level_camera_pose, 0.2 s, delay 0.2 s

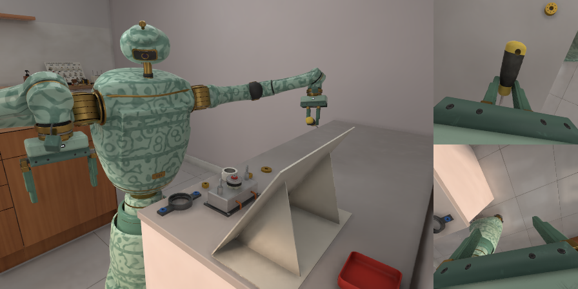R -335 294 533, 0 100 0, -76 0 -65, 110. L 451 286 1187, -4 94 -35, -84 16 52, 27. Base. Camera 447, 1 32 95, 100 -2 0
R416573383500600500424500435110 L613572547496594465416516552027 B500500500

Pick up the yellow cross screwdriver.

L613571547496594465416516552018 B527465565
